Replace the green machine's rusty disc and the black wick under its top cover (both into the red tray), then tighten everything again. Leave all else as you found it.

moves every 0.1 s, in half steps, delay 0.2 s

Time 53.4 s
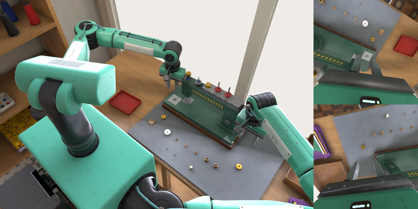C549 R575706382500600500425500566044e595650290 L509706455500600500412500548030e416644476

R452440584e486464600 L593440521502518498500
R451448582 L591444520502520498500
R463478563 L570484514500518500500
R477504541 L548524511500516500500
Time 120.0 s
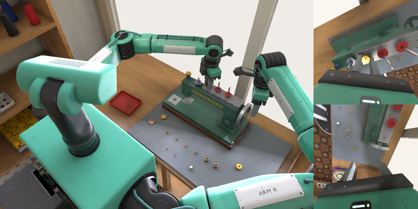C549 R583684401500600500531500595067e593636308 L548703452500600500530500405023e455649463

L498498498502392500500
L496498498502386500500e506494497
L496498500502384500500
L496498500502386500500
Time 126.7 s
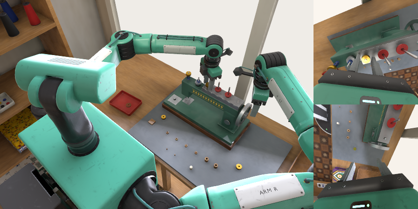C549 R583684401500600500532500595067e593636308 L548703452500600500531500405034e455649463

L496498500500500500466
hold
hold
hold
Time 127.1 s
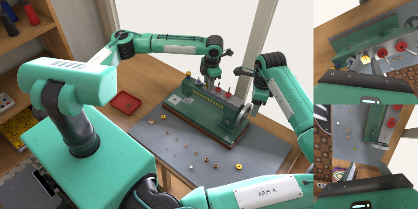C549 R583684401500600500531500595067e593637309 L548702452500600500528500404030e455649463

L498498498500482500500
L498498498500448500500
L498498498502416500500e502500498
L498498498502396500500
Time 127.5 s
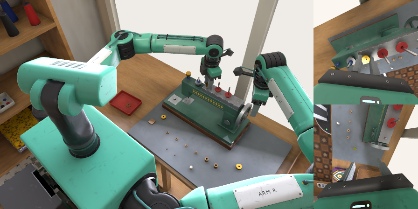C549 R583684401500600500531500595067e593637309 L548702452499600500532500405023e455649463

L498498500502388500500e502498498
L496498500502384500500
L496498500502384500500e502496498
L496498500502382500500
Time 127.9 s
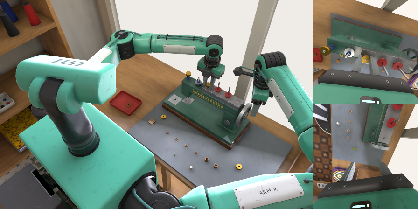C549 R583684401500600500532500595067e593636309 L548702452500600500585500447023e455648463

L496498500502382500500e504496498
L496498500502384500500
L496498500502384500500e507492495
L496498500502384500500
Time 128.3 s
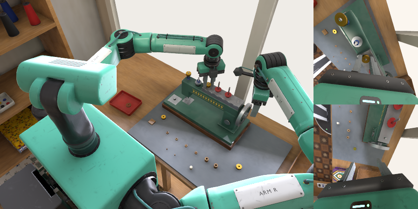C549 R583684401500600500532500595067e593636308 L548702452500600499596500527023e455648463

L496498498500384500500
L496498498500384500500e506498497
L496498498500384500500
L496498498500384500500
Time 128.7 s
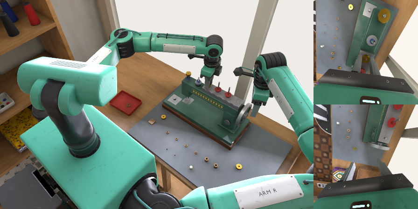C549 R583684401500600500531500595067e593637309 L548702452500600500544500590023e454647463

L496498498500384502500e505496495
L496498498502384502500
L496498498502384500500
L496498498502384500500e505494495
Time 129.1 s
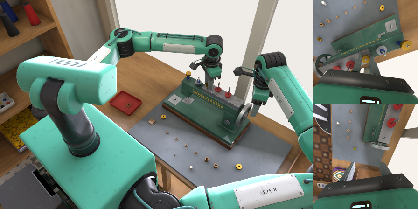C549 R583684401500600500531500595067e593636308 L548702452500600500463501593023e455646463

L496498498500384500500
L496498498500384500500
L496498498500384500500e504498498
L496498498502384500500
